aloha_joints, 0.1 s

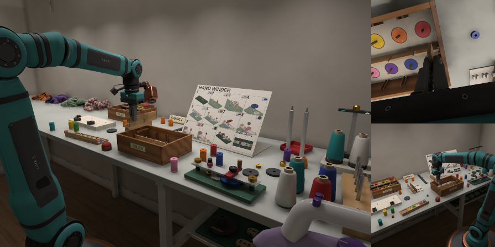R joints -34 -13 114 0 78 14, 442 262 941, 0 1 -100, -35 94 1, 4. Base. Camera 62 -814 1220, 51 82 -26, 85 -53 -1
[-0.600, -0.223, 1.992, 0.008, 1.365, 0.237, 0.03, 0.000, 0.000, 0.000]

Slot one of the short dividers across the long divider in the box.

[-0.524, -0.304, 2.065, 0.002, 1.377, 0.162, 0.00, 0.000, 0.000, 0.000]
